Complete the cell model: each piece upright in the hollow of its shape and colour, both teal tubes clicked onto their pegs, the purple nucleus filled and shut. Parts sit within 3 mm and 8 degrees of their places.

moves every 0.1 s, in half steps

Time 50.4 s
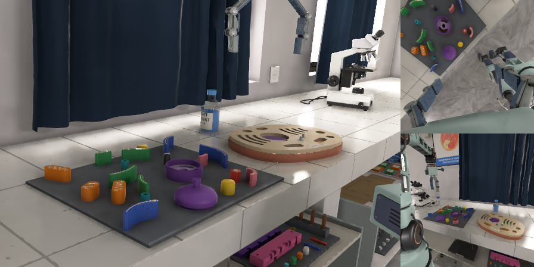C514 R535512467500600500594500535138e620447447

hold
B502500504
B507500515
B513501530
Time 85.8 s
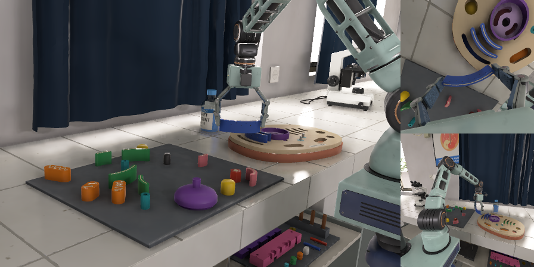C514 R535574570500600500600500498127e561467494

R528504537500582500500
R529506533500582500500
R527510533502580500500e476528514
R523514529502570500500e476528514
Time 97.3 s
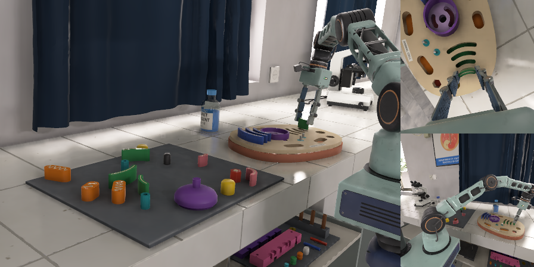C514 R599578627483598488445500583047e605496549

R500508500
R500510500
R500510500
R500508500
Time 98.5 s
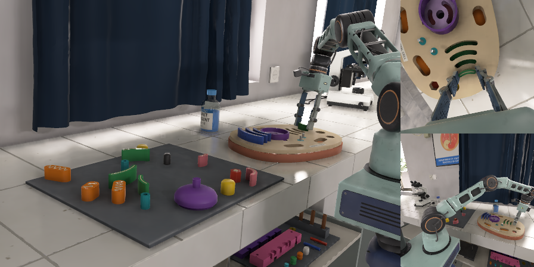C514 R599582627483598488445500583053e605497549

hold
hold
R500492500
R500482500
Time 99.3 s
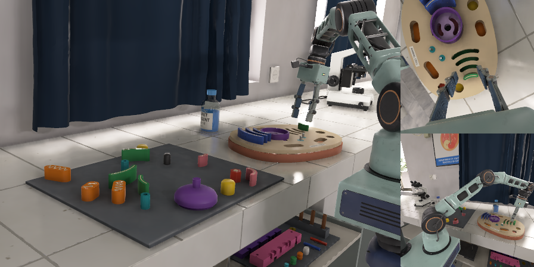C514 R594573622483598489446500584057e603490545

R434478421502502496519
R427486414502504496500
R423492409500504496500
R423496409
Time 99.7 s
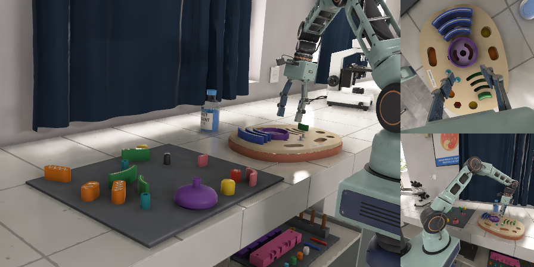C514 R575570600485599491448500585076e592469525

R421498409500502498500
R421498409500504496500
R421500409500504496500
R421500409500504496500e475468435
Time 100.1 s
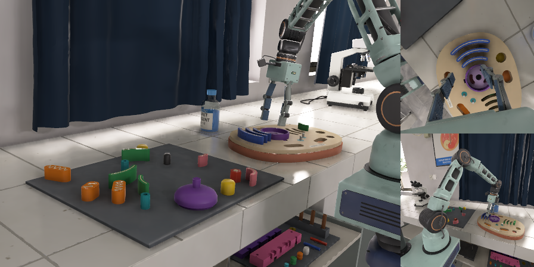C514 R560570582487599493450500587076e588462514

R423500409e478474437
R423498409500502498500
R421500409500504498500
R421500409500504496500
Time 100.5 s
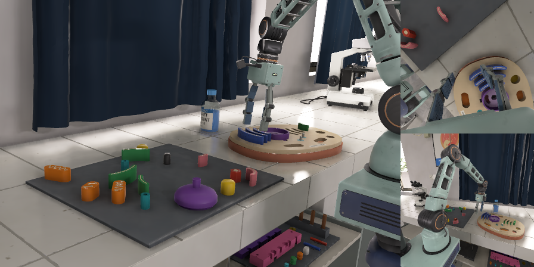C514 R541570560490599495453500588076e584456498

R421500409500502496500
R421500409500502498500
R423500409500504498500
R421500407500504498500
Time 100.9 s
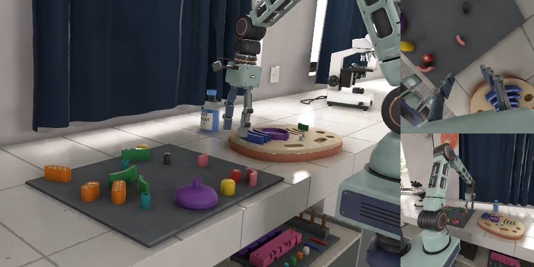C514 R526570542492600496455500589076e582455491

R421500409502502498500
R421500409502502496500
R421500407500504496500
R421500409500504498500e463510466
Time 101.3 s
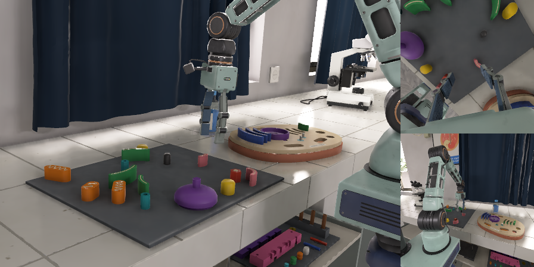C514 R509570522495600497457500590076e576455484

R421502407500504498500
R423502409500504498500
R423504409500502498500
R423506409500502498500
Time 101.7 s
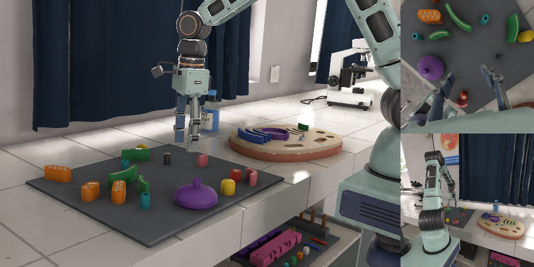C514 R492571503497600498459500591076e567459477

R423510409500504498500
R425514412500504498500
R432520420502502498500
R443528432
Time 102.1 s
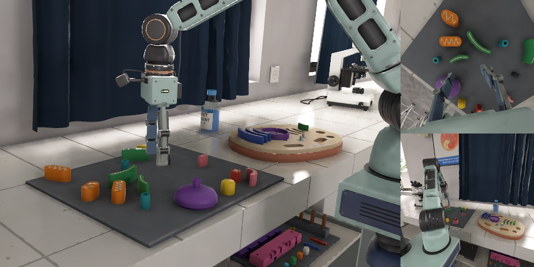C514 R477574484500600500461500592076e556466470

R459532451500502500500
R477532471
R489528487
R496520496
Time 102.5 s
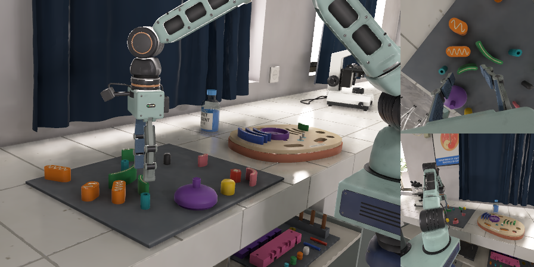C514 R472581478500600500462500593076e550472467

R498510500
R500504502
hold
hold
hold
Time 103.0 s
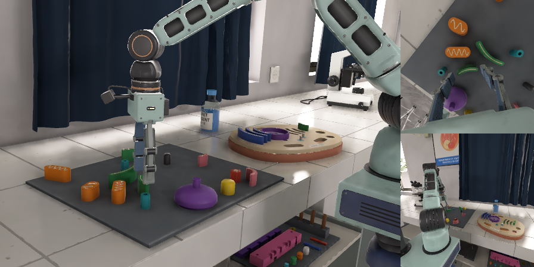C514 R472582479500600500462500592076e549472468

R500508500
R500518500
R500524500
R500524500
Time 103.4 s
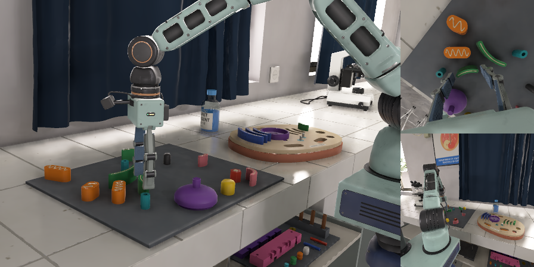C514 R472586479500600500462500592076e548473468

R500516500
R500508500500500500481
hold
hold
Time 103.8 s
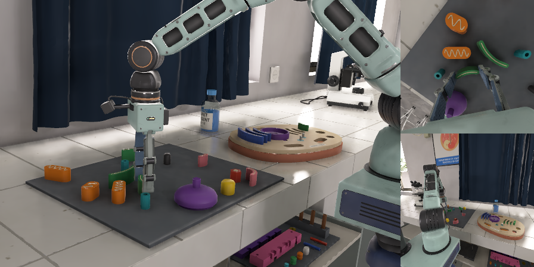C514 R472587479500600500462500592064e547474468

hold
hold
hold
R500498500
R500488500500500500490
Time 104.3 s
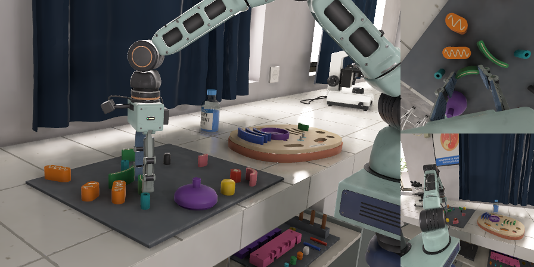C514 R472587479500600500462500592063e547474468

R504474502e509490493
R511458513500498500500
R523448527
R541446551
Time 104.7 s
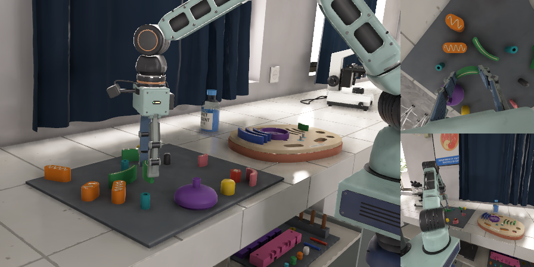C514 R476578483499600500461500592063e552470468

R559454571500498498500
R570464584500496498500
R577474593
R579486595500496498500
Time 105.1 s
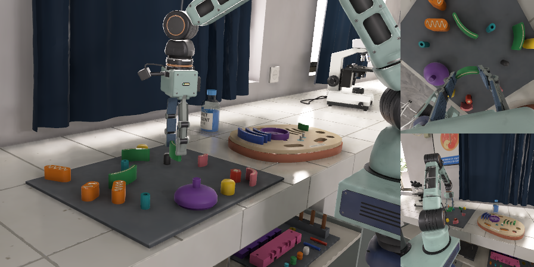C514 R491571501499600500459500591063e563461475

R580492597
R579496595500498498500
R577498595500496500500
R579500595e530490523
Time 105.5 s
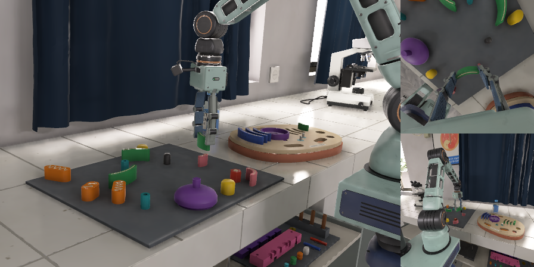C514 R508570522499600499456501590063e572457482

R579500595502496498500
R579500593502496498500
R580498597
R579500595500498500500
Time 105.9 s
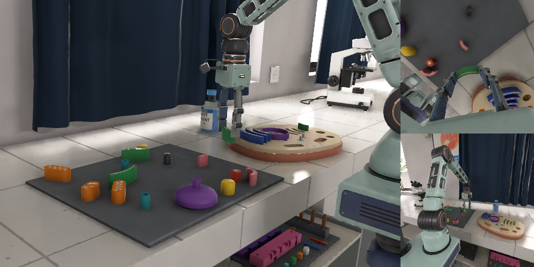C514 R526570543499600499454500589063e578456488

R577500593500496498500
R579500595502496498500
R579500595502496500500
R581500595
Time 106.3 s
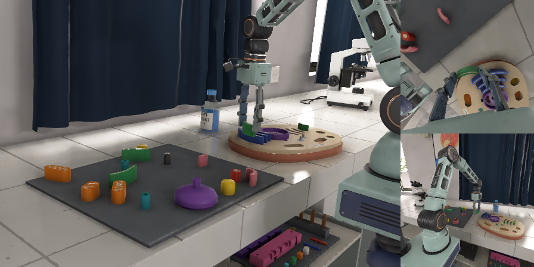C514 R543570563499600500452500588063e581457497

R581500595500496498500e503516545
R577500593
R579500595502496498500
R581500595502496500500
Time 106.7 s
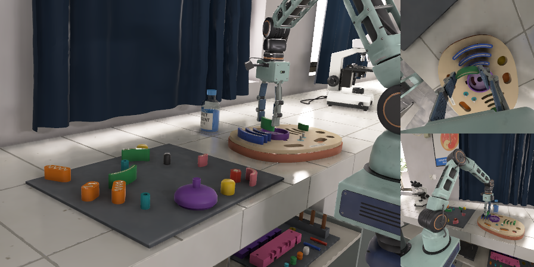C514 R560570584500600499449501586063e583461508

R581500595
R577504593502498500500
R579506593502496500500
R579508593502496500500
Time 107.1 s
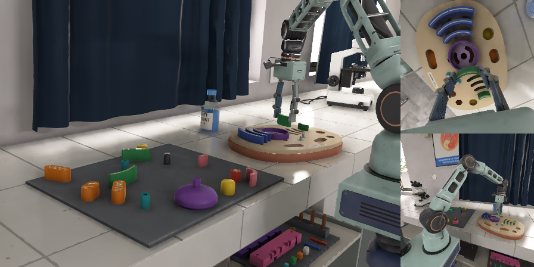C514 R577570605500600499447500585063e587468522

R577510591500496500500e519552566
R564514577e518552558
R552516562502498498500
R538520544
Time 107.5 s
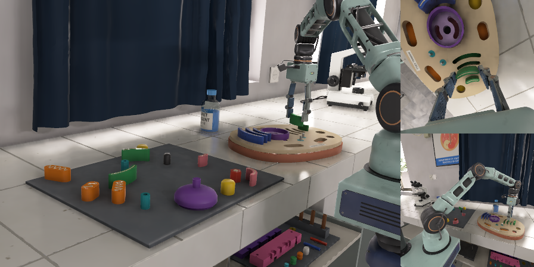C514 R591574621500600499445501584063e592480536

R523522529
R509520513
R502512502
R500506498
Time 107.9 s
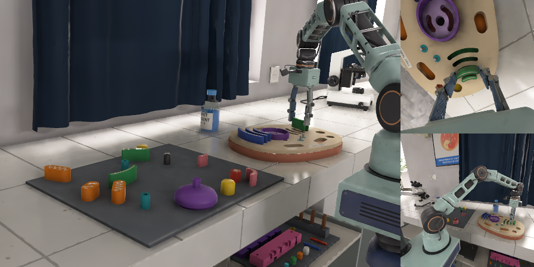C514 R593577623500600500445500584063e593484539

hold
R498502500
hold
R500500500
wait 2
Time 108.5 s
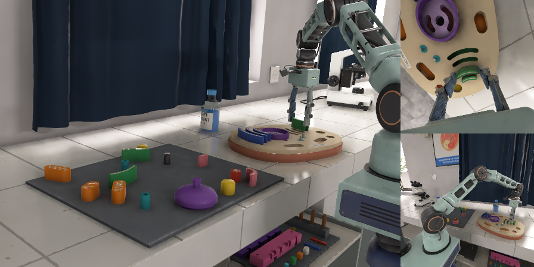C514 R593578623500600500445500584063e593484539

hold
R500502500
R502506500
R502508500
R502508500
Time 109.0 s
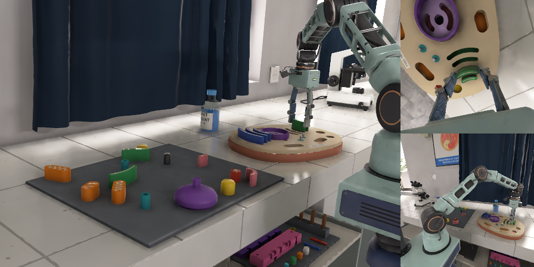C514 R593579623500600500445500584063e593484539

R500508500
R500510500
R500510500
R500508500
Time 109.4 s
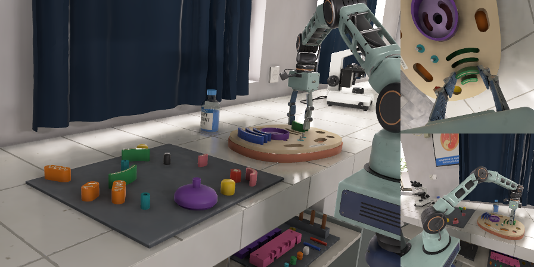C514 R593581623500600500445500584063e593485540

R500508500
R500508500
R502506500
hold
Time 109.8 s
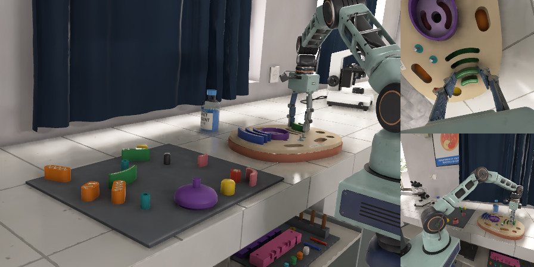C514 R593582623500600500445500584063e593485540

hold
hold
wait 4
R502502500500500500510
hold
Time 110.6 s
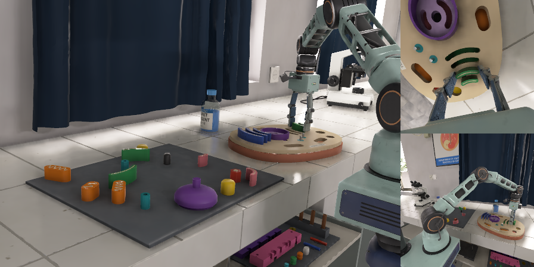C514 R593582623500600500445500584068e593485540

hold
hold
R498492500
R498482500
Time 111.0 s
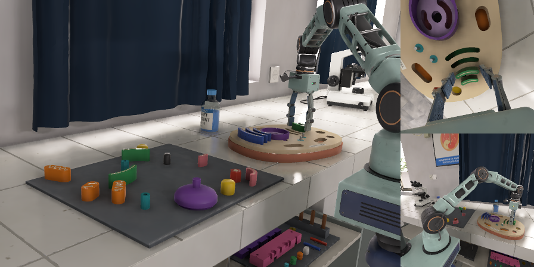C514 R593581623500600500445500584073e594485540

R491470493500504500500
R476464483500510500500
R449466468500520500500
R423474452500528500500
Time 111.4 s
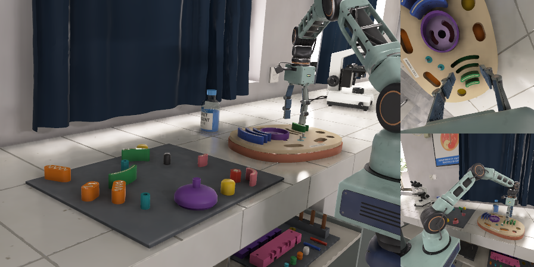C514 R586574618500600500455500589073e591480536

R408484442500534500519
R402490437500538500500
R400494435500540500500e445478448
R398496435500540500500e445484450
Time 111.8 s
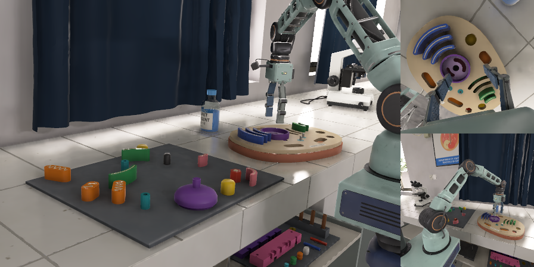C514 R564572604500600501482499598092e580473524

R394496433498540500500e451488453
R396498433498540500500e454492455
R398500435500540502500e456494455
R398500435500540502500
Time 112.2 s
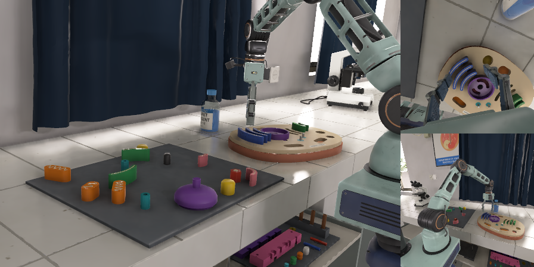C514 R542572590500600501513500599092e570471514

R398500435500540500500
R396502435500540500500
R396502435500540502500
R398500433498540502500
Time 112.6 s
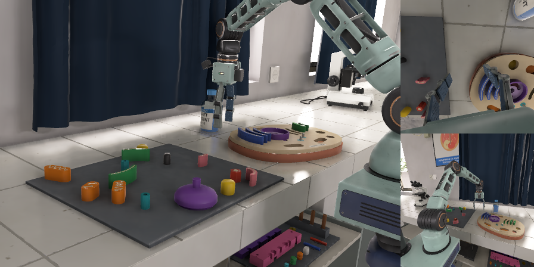C514 R519572575500600501542500591092e561472504

R400500433498540502500
R398500435500540500500e452524461
R398500435500540500500e450530461
R398502433500540502500
